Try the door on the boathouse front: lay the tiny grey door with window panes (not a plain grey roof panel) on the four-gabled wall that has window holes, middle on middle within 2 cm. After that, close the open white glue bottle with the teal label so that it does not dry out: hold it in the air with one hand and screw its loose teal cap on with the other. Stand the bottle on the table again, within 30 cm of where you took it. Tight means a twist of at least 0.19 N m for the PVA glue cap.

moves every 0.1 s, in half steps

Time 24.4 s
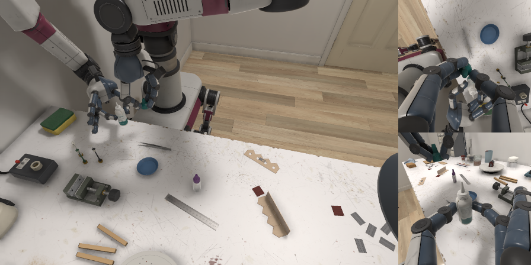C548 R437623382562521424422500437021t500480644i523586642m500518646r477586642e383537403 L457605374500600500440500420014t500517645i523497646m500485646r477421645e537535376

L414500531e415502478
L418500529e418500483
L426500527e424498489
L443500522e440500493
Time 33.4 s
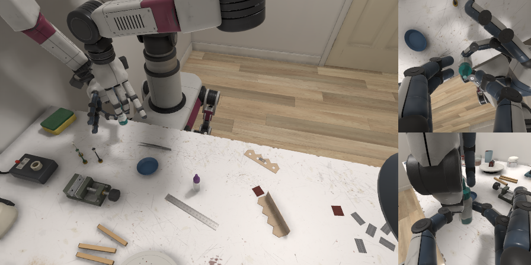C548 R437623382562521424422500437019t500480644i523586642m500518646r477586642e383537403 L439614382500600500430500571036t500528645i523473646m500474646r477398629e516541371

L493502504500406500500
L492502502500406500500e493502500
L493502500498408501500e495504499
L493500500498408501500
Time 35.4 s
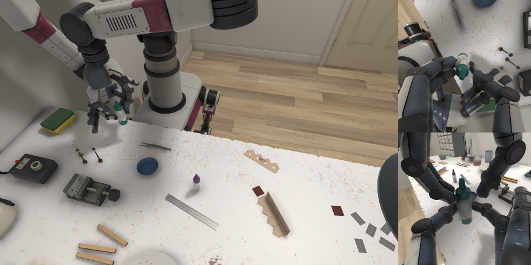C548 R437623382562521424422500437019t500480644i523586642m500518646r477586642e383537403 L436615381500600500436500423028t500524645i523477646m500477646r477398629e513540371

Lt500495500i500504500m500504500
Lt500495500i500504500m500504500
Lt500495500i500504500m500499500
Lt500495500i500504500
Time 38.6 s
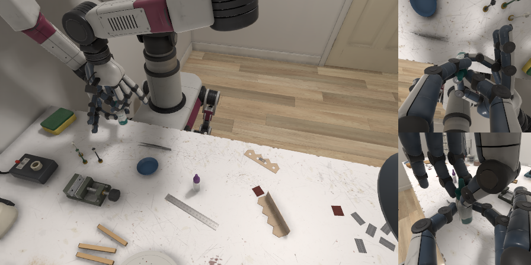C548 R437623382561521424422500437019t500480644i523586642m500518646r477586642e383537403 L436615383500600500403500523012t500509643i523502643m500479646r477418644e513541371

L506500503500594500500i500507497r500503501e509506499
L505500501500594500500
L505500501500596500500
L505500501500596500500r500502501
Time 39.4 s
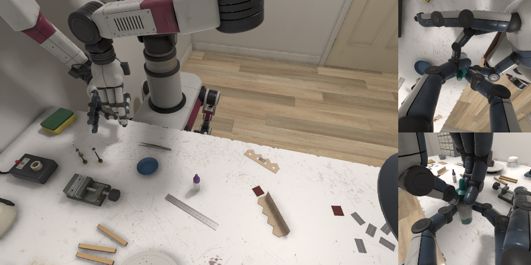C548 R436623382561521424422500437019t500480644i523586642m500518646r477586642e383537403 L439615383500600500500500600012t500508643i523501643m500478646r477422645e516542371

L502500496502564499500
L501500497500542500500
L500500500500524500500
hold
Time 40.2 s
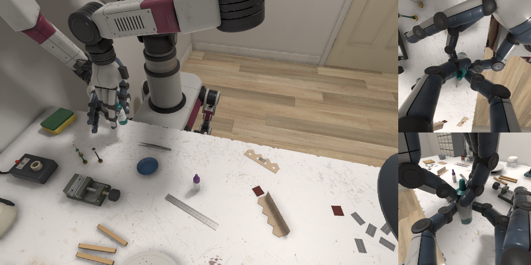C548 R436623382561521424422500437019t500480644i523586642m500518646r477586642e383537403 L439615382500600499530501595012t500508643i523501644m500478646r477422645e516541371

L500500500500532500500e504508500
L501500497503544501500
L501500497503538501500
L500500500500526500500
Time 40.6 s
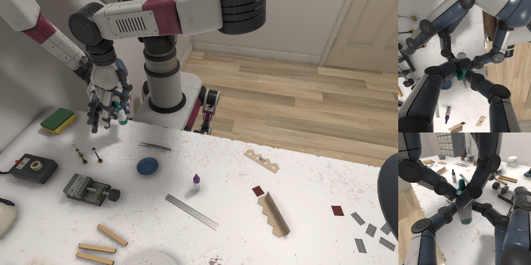C548 R436623382561521424422500438019t500480644i523586642m500517645r477586642e383537403 L440615382500600500553500585011t500508643i523501644m500479646r477422645e517542371

hold
L498500501
Rm500457473
Li500506498
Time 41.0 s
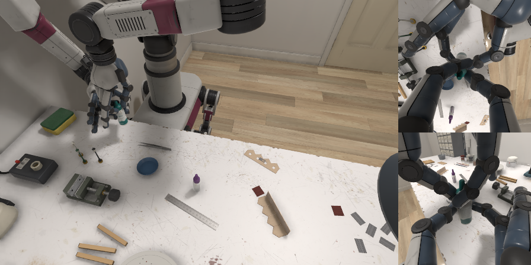C548 R436623382561521424422500438019t500480644i523586642m500517645r477586642e383537403 L440615382500600499556500583010t500507643i523506641m500479646r477422645e517542371

Li500501500m500530486
Lt500489494m500516494
Lt500501500i500497501m500501500
Lt500502500i500496501m500499500
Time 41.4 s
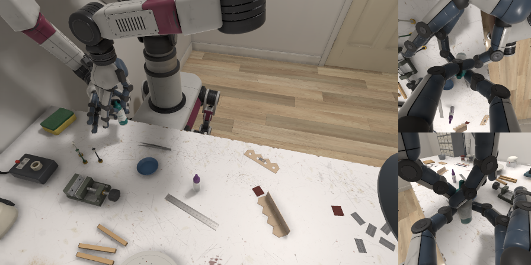C548 R436623382561521424422500437019t500480644i523586642m500517645r477586642e383537403 L440615382500600499556500583013t500508643i523507641m500477646r477422645e517542371

Lt500503500i500494501m500498500
Lt500504500i500493502m500497500
Lt500510501i500482503m500493500r500493496
Lt500522501i500470504m500483500r500486492
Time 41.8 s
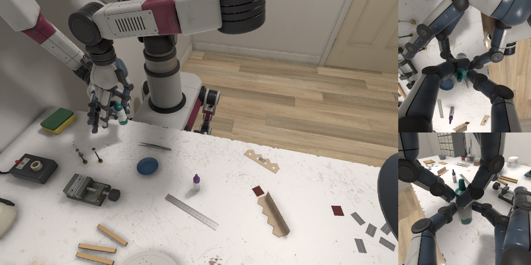C548 R437623382562521424422500437019t500480644i523586642m500517645r477586642e383537403 L439615382500600500556500583025t500514643i523495643m500472646r477419644e517542371

Li500472503m500485500r500481488
Lt500513501i500481502m500493500r500484490
Lm500502500r500488491
Li500497501m500506500r500493495
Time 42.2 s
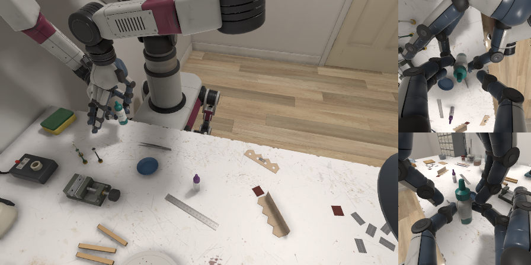C548 R437623382562521424422500437019t500480644i523586642m500517645r477586642e383537403 L439615382500600500556500583050t500530645i523472646m500463647r477401632e517542371

Lm500507500r500496497
Lm500507500
hold
hold
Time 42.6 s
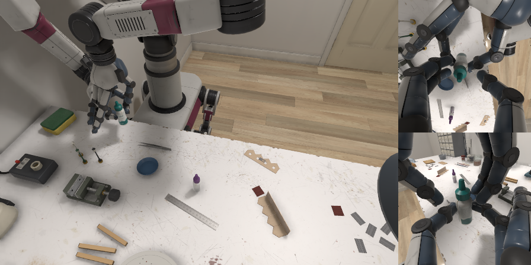C548 R437623382562521424422500437019t500480644i523586642m500517645r477586642e383537403 L439615382500600500556500583043t500530645i523471647m500470647r477399630e517542371

L500486500m500502500r500499499
L500470500
L502452499
R498502501 L507442500498500501500r500498498
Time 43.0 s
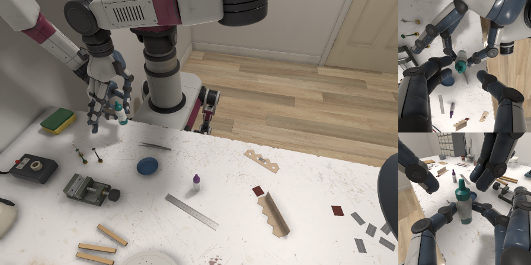C548 R437623382562521424422500437019t500480644i523586642m500517645r477586642e383537403 L440608382500600499556501583042t500530645i523471647m500471647r477399631e517539372

R497512506500498500500 L532442502490500506500
R495524512 L559446502481500511500
R493538520498498501500 L580452502474500515500e607478525
R489550525498498501500 L586456501471500517500
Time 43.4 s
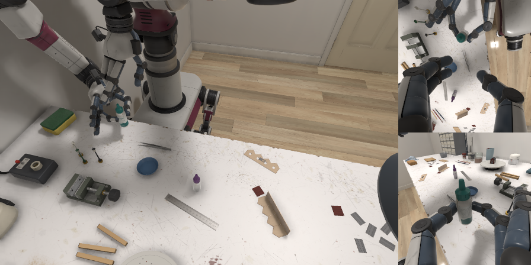C548 R435629385563521425423499436019t500480644i523586642m500517645r477586642e383542402 L452597382491598484555518581042t500530645i523471647m500471647r477399631e532532375

R490552522497498499500 L579464500472500516500
R494546513 L570468501478500513500
R497534506 L554476501482500508500
R498522501 L534484499489500504500
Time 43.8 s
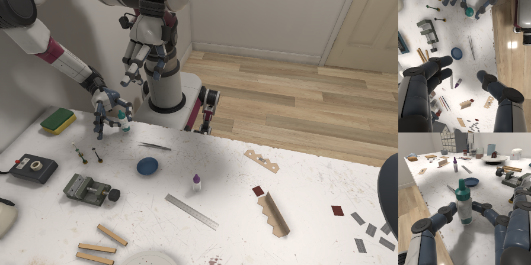C548 R434638388563519425424499435019t500480644i523586642m500517645r477586642e382554402 L465591382482593469553536577042t500530645i523471647m500471647r477399631e552531384

R500514500 L515492498495500503500
R500512500501500502500
hold
L500502500
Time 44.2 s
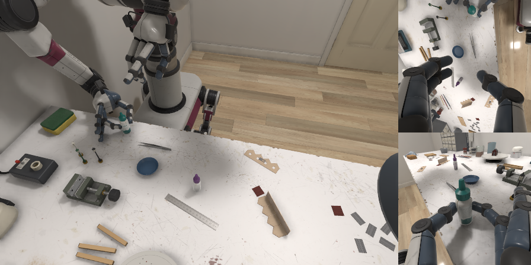C548 R434640388563520425424499435019t500480644i523586642m500517645r477586642e382556402 L466590382481593468552537577042t500530645i523471647m500471647r477399631e555531386

hold
R500500500
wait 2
Rt500525489m500465482
Rt500509497m500487496
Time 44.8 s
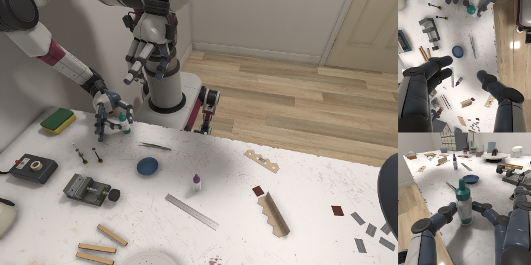C548 R434640388563520425424499435020t500480644i523586642m500518646r477586642e382555402 L466590382481593468552537577042t500530645i523471647m500471647r477399631e555531386

Rt500499500m500501500
Rt500498500m500501500
Rt500496500m500502499
Rt500496500m500502499
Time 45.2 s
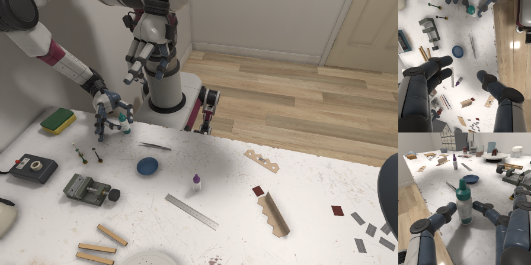C548 R434640388563520425424499435026t500477644i523586642m500521646r477586642e382555402 L466590382481593468552537577042t500530645i523471647m500471647r477399631e555531386

Rt500486500i500508494m500513499r500508494
Rt500488500i500509494m500512500r500509494
Rt500491500i500510493r500510493
Ri500510492m500504501r500510492
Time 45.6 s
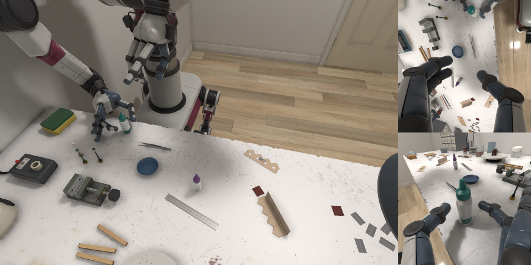C548 R434640388563520425424499435049t500466645i523596635m500532646r477596635e382555402 L466590382481593468552537577042t500530645i523471647m500471647r477399631e555531386

Ri500506495r500506495
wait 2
Ri500504496r500504496
hold
Ri500504496r500504496
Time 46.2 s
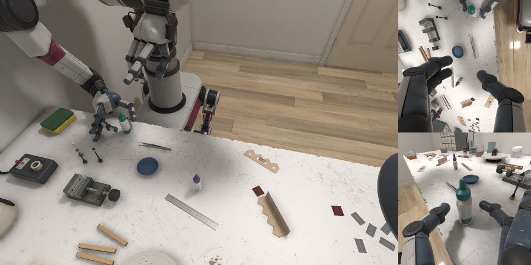C548 R434640388563520425424499435050t500465645i523598633m500533647r477598633e382555402 L466590382481593468552537577042t500530645i523471647m500471647r477399631e555531386

R497500502i500504496r500504496
R492494509i500504496r500504496
R487488517
R480478525e494488501
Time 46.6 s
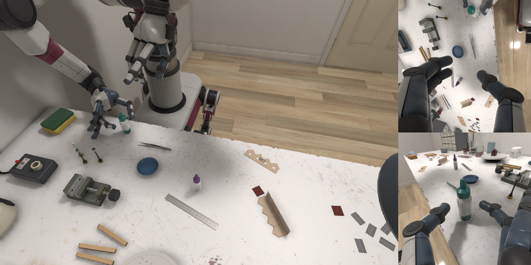C548 R432638390563520425424499435050t500465645i523598633m500533647r477598633e381555402 L466590382481593468552537577042t500530645i523471647m500471647r477399631e555531386

R474468531e491480501
R474456531i500504496r500504496
R479450524
R487456517i500506494
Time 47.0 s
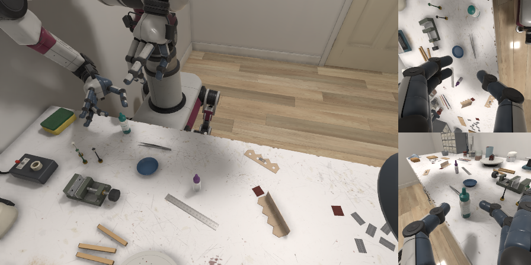C548 R427629396563521425424499435050t500465645i523598633m500533647r477598633e379549402 L466590382481593468552537577042t500530645i523471647m500471647r477399631e555531386

R491470512
R494484506r500504496
Ri500504496
hold
hold
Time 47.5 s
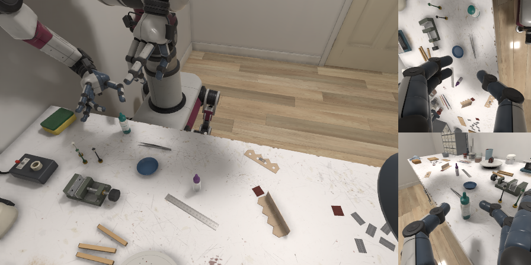C548 R426626397563520425424499435050t500465645i523599633m500533647r477597634e378545403 L466590382481593468552537577042t500530645i523471647m500471647r477399631e555531386

Rr500504496
hold
Ri500504496
hold
Rr500504497
hold
Ri500504496
Rr500504496
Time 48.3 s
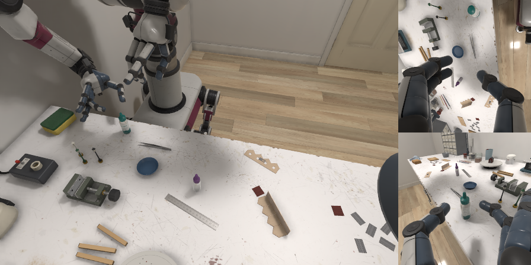C548 R426626397563520425424499435050t500465645i523598633m500533647r477600632e378545403 L466590382481593468552537577042t500530645i523471647m500471647r477399631e555531386

hold
Rr500504497
Ri500504496
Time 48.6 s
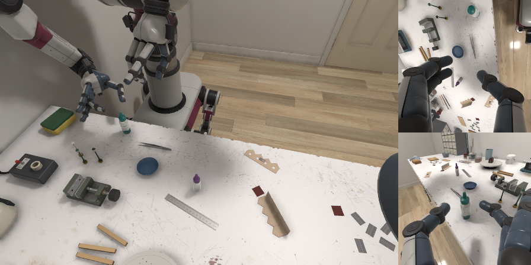C548 R426626397563520425424499435050t500465645i523598633m500533647r477600631e378545403 L466590382481593468552537577042t500530645i523471647m500471647r477399631e555531386

hold
Rr500501499
hold
Ri500504496
hold
hold
hold
Ri500504496
hold
hold
hold
Ri500504497
hold
hold
Ri500504496
hold
Ri500504497
hold
hold
Ri500501499
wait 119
done
